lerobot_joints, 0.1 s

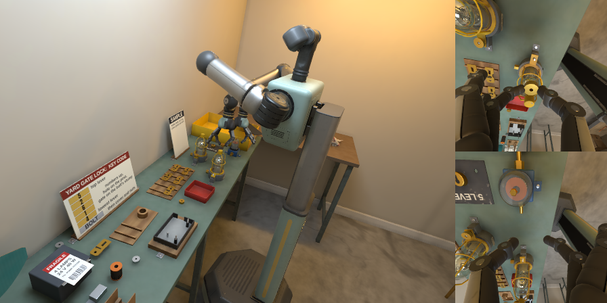R joints 103 60 -123 130 -61 -3 -39, 365 -239 144, -5 16 -98, -96 -27 1, 41, tips 0 -30 145, 23 103 129, 0 29 146, -23 103 129. L joints 108 -7 -113 106 -69 17 -142, 367 -41 189, -6 16 -98, -95 -32 1, 19, tips 0 19 144, 23 -79 145, 0 -17 146, -23 -79 145. Torso joints 876. Base. Camera -190 1159 824, 35 -82 -46, -87 -47 16
{"right_j1.pos": 102.6, "right_j2.pos": 59.9, "right_j3.pos": -123.4, "right_j4.pos": 130.4, "right_j5.pos": -61.1, "right_j6.pos": -2.9, "right_j7.pos": -39.4, "right_grip.pos": 33, "right_thumb_x.pos": 0.0, "right_thumb_y.pos": -30.5, "right_thumb_z.pos": 144.7, "right_index_x.pos": 23.0, "right_index_y.pos": 102.9, "right_index_z.pos": 128.7, "right_middle_x.pos": 0.0, "right_middle_y.pos": 28.7, "right_middle_z.pos": 146.4, "right_ring_x.pos": -23.0, "right_ring_y.pos": 102.7, "right_ring_z.pos": 129.1, "left_j1.pos": 107.7, "left_j2.pos": -6.6, "left_j3.pos": -113.4, "left_j4.pos": 105.8, "left_j5.pos": -68.7, "left_j6.pos": 16.8, "left_j7.pos": -141.5, "left_grip.pos": 15, "left_thumb_x.pos": 0.0, "left_thumb_y.pos": 19.0, "left_thumb_z.pos": 144.2, "left_index_x.pos": 23.0, "left_index_y.pos": -78.5, "left_index_z.pos": 144.8, "left_middle_x.pos": 0.0, "left_middle_y.pos": -17.2, "left_middle_z.pos": 145.8, "left_ring_x.pos": -23.0, "left_ring_y.pos": -79.0, "left_ring_z.pos": 144.9, "t1.pos": 876.3, "forward.pos": 0.0, "left.pos": 0.0, "turn_left.pos": 0.0}

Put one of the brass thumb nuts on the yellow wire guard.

{"right_j1.pos": 102.6, "right_j2.pos": 59.7, "right_j3.pos": -123.4, "right_j4.pos": 130.4, "right_j5.pos": -61.1, "right_j6.pos": -2.9, "right_j7.pos": -39.3, "right_grip.pos": 33, "right_thumb_x.pos": 0.0, "right_thumb_y.pos": -31.5, "right_thumb_z.pos": 144.5, "right_index_x.pos": 23.0, "right_index_y.pos": 102.4, "right_index_z.pos": 129.0, "right_middle_x.pos": 0.0, "right_middle_y.pos": 28.9, "right_middle_z.pos": 146.4, "right_ring_x.pos": -23.0, "right_ring_y.pos": 102.6, "right_ring_z.pos": 129.2, "left_j1.pos": 103.3, "left_j2.pos": -12.4, "left_j3.pos": -117.2, "left_j4.pos": 99.6, "left_j5.pos": -66.4, "left_j6.pos": 13.4, "left_j7.pos": -144.8, "left_grip.pos": 3, "left_thumb_x.pos": 0.0, "left_thumb_y.pos": 5.5, "left_thumb_z.pos": 138.8, "left_index_x.pos": 23.0, "left_index_y.pos": -78.7, "left_index_z.pos": 144.8, "left_middle_x.pos": 0.0, "left_middle_y.pos": 3.4, "left_middle_z.pos": 137.1, "left_ring_x.pos": -23.0, "left_ring_y.pos": -78.6, "left_ring_z.pos": 145.0, "t1.pos": 876.3, "forward.pos": -0.1, "left.pos": 0.1, "turn_left.pos": 0.0}
